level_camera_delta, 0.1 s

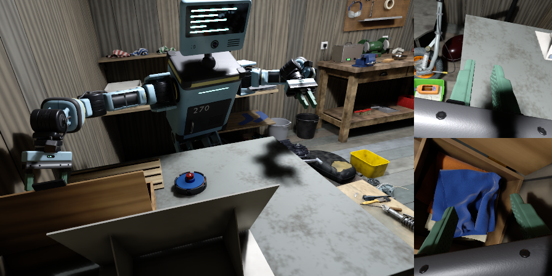R -475 396 550, -4 87 -50, -61 -42 -68, 68. L 364 294 881, 10 47 -87, -99 -1 -12, 22. Base. Camera 558, -3 42 91, 100 7 0

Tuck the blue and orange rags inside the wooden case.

R503499510495510490526 L500500500 B500500500
